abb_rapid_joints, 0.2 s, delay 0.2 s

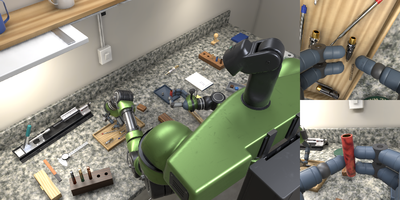R joints 21 1 99 90 -88 10, 609 -195 162, 89 46 0, 46 -89 0, 9, tips 0 -13 129, 12 13 130, -12 13 130. L joints -17 33 68 -27 -71 -136, 702 77 26, 0 0 -100, 91 42 0, 12, tips 0 15 129, 12 -14 131, -12 -14 131. Torso joints 683. Base. Camera -263 502 1206, 60 -40 -70, -56 -83 -1
T_ROB_R: MoveAbsJ [21.1,0.6,99.4,90.0,-88.2,9.7], vmax, fine, tool0;
T_ROB_R: g_MoveTo 8.9;
T_ROB_R: Set_thumb [0.0,-13.3,129.2];
T_ROB_R: Set_index [11.5,12.6,130.3];
T_ROB_R: Set_middle [-11.5,12.6,130.4];
T_ROB_L: MoveAbsJ [-17.3,33.5,67.6,-27.0,-71.3,-135.7], vmax, fine, tool0;
T_ROB_L: g_MoveTo 12.4;
T_ROB_L: Set_thumb [0.0,15.2,129.2];
T_ROB_L: Set_index [11.5,-14.4,130.9];
T_ROB_L: Set_middle [-11.5,-14.2,130.7];
Set_torso [682.7];
Set_base [0.0,0.0,0.0];

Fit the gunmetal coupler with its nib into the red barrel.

T_ROB_R: g_MoveTo 0.0;
T_ROB_R: Set_thumb [0.0,-9.3,127.2];
T_ROB_R: Set_index [11.5,9.1,128.5];
T_ROB_R: Set_middle [-11.5,8.8,128.4];
T_ROB_L: MoveAbsJ [-17.7,33.9,64.4,-29.3,-70.8,-130.8], vmax, fine, tool0;
T_ROB_L: g_MoveTo 12.1;
T_ROB_L: Set_thumb [0.0,15.2,129.4];
T_ROB_L: Set_index [11.5,-14.3,131.2];
T_ROB_L: Set_middle [-11.5,-14.2,130.9];
Set_base [0.0,0.1,0.0];
